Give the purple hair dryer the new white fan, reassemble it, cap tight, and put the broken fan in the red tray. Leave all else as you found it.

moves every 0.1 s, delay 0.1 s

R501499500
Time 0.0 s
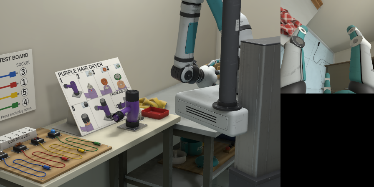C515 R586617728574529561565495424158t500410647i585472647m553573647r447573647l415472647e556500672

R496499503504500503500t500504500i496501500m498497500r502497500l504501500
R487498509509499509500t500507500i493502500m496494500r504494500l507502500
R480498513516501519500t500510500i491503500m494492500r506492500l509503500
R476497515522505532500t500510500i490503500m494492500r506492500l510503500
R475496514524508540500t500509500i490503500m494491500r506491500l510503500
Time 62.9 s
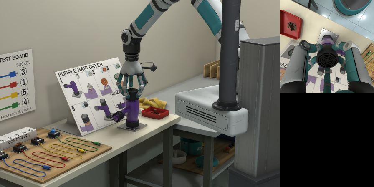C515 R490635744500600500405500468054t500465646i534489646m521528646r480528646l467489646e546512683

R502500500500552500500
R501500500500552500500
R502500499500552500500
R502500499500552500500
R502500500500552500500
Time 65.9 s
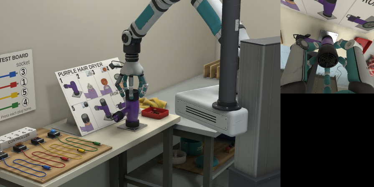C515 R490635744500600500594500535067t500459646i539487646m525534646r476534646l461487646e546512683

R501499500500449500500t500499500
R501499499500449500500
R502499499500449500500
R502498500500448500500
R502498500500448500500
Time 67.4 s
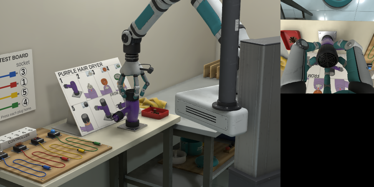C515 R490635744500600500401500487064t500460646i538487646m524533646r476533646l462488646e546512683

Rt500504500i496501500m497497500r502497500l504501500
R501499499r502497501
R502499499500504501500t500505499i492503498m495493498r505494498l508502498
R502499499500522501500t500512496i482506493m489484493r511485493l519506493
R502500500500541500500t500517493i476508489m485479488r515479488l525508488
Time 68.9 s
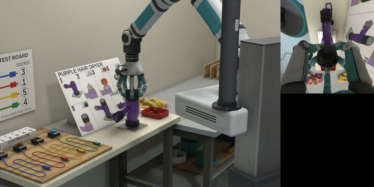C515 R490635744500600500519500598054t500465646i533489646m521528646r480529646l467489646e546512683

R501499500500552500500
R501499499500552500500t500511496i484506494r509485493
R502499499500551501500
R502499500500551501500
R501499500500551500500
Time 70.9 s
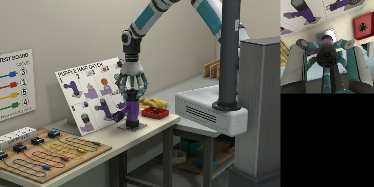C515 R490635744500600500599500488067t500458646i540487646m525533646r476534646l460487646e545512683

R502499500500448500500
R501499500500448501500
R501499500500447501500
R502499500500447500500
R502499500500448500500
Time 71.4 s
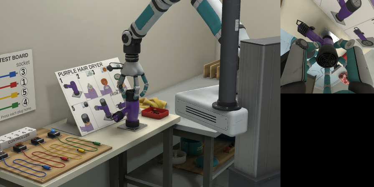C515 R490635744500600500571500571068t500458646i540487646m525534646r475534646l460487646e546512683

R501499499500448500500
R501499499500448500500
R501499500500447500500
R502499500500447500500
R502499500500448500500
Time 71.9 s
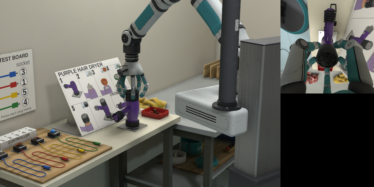C515 R490635744500600500479500598068t500458646i540487646m525534646r475534646l460487646e545512683

R501499500500448500500
R501499500500448500500
R502499499500448500500
R502499499500447500500
R501499500500447501500
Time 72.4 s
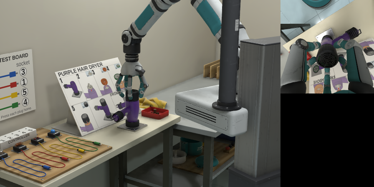C515 R490635744500600500407500536068t500458646i540487646m525534646r475534646l460487646e545512683

R501499500500448501500
R502499500501448500500
R502498500501447500500m499499500l501500500
R501498499500447500500t500504500i496502500m497497500r502497500l504501500
R501499499500452500500t500507500i493503500
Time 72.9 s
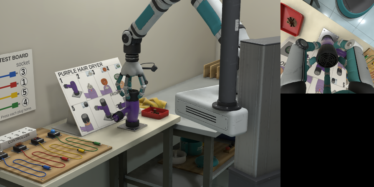C515 R490635744500600500420500441068t500458646i540487646m525534646r475534646l461487646e546512683

R501500500500470500500i496501500m497497500l504501500
Ri496501500m498497500r502497500l504501500
Rt500498500i496501500m498497500r502497500l504501500
R502499499500504500500m498497500l504501500
R501499499500521500500t500499500i501500500m501500500r500501500l501500500
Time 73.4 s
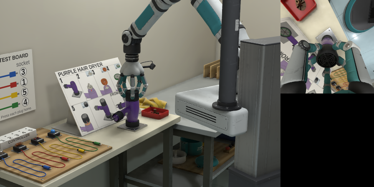C515 R490635744500600500445500416058t500463646i534489646m522530646r478530646l465489647e546512683

R501499500500540500500t500510497i488504495m492489495r508490496l513504495
R502499500500550500500t500520493i475509488m484479488r515479489l526508488
R502499500500551500500t500526488i466512480m479472481r520471481l535511480
R502499499500551500500t500524489i467511482r519472482
R501498499500551501500t500522490i469510484m481474484r518473484l532510483
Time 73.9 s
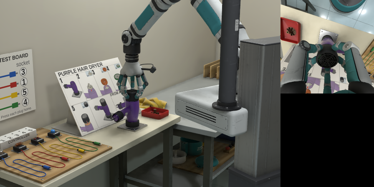C515 R490636744500600500402500480053t500466645i532489645m521528645r480529645l467489646e545512683

R501498500500551501500t500521490i470510484r518474484l531510483
R501498500500552500500i471510484m482475484
R501498500500552500500t500521491i471510485m482475485r517474485l530510484
R501498500500551501500
R502498500500551501500
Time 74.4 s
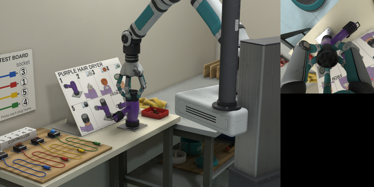C515 R490636744500600500429500570053t500466645i532489645m521528645r480529645l467489646e545513683

R502498500500551500500r517475485
R501498500500551500500t500520491m482476485
R502498500500551501500
R502498500500551501500i472510485
R502498500500551500500
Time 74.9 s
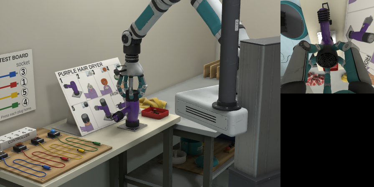C515 R490636744500600500517500598053t500466645i532489646m521528645r480529645l467489646e545513683

R502498500500551500500
R502498499500551500500
R502498499500549500500
R502498500500540500500
R502498500500532500500
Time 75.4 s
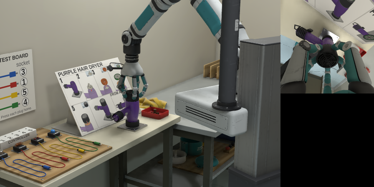C515 R490636744500600500592500539053t500466645i532488646m522527645r481529645l467490646e545513684

R501498500500529500500i472512485m480477485r515474485
R501498500501526500500i473516485m475480485r510471486l530504485
R502498500501517500500i475521485m472484486r506469486l530497486
R502498500i478524486m469487486r503467486l531492486
Ri481527487m469489487r501467487l532489487
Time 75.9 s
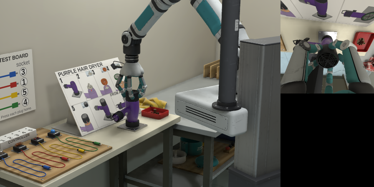C515 R490636744500600500600500508053t500466645i528481645m528521645r488533645l466499645e545513683

Rt500519492i482528487m468490487r500467487l532487486
Rt500513495i484519491m478490491r504476491l525494491
R502497500t500504498i496505498m494497498r501493498l507498498
Rt500499500i500499500m501500500r500501500l500501500
Ri501500500m500501500
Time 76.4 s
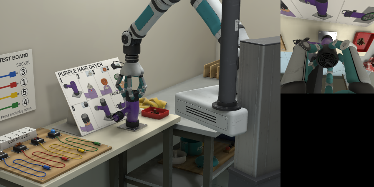C515 R490636744500600500600500509055t500465646i529480645m529521645r488533645l465499646e545513683

Rr499500500l500499500
Rt500500499i501501500m499502500r499500500l500499500
R501497499t500498500i503501500m501503500r497502500l498498500
R501492499t500492500i510501500m502510500r492505500l492493499
R502486499t500488501i515503501m501514501r488505501l490488500
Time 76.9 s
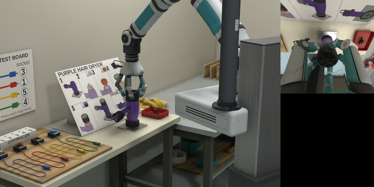C515 R490634744500600500600500505062t500461646i533480645m530525645r485536645l461497646e546512683

R502479500t500488501i515503501m501515501r487505501l490489501
R502473499t500493501i510503501m500510501l494492501
R504467496500500501500
R509465491501500502500i502501500r497501500l499498500
R518467482504500504500i501501500m500502500
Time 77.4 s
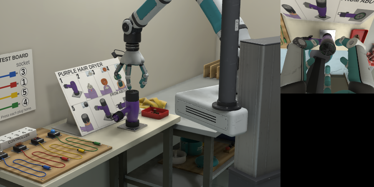C515 R491621743499600501600501505083t500450647i547483647m530539646r472541646l452486646e550507679

R526472473508500507500l500499500
R532479466510500509500
R534486464510500510500
R530490469509500508500
R525492475506500505500
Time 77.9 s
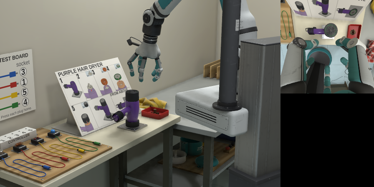C515 R505610728484597517599515506085t500449647i548484647m530541646r471541646l452485646e569491657

R518494481504500503500
R513496487502500502500
R507498494
hold
R501499500500500500500
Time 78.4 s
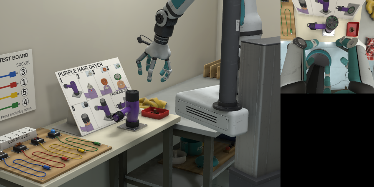C515 R512607720480595522598519508085t500449647i548484647m530541646r471541646l452485646e580488645

R501499500
hold
hold
hold
hold
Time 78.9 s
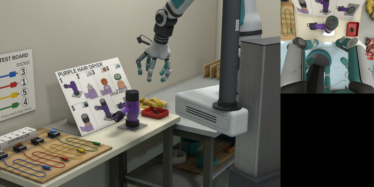C515 R512607720480595523598519508085t500449647i548484647m530541646r471541646l452485646e580488645

hold
hold
hold
hold
hold
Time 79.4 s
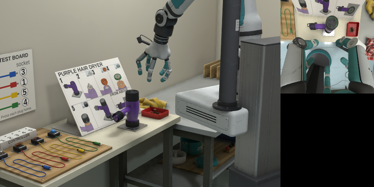C515 R512607720480595523598519508085t500449647i548484647m530541646r471541646l452485646e580488645

done
